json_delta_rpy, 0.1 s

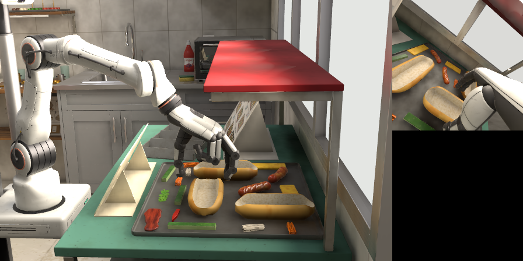R 641 -237 99, 0 0 -100, 100 -1 0, 106, tips 22 3 177, 33 130 178, 9 131 178, -14 57 94, -30 55 85. Base. Camera 720 -1406 540, -8 96 -27, 100 8 -2

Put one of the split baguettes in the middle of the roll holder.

{"arm": {"position": {"x": 0.3, "y": 0.0, "z": -9.6}, "rotation": {"roll": 0.1, "pitch": 0.0, "yaw": 0.2}}}
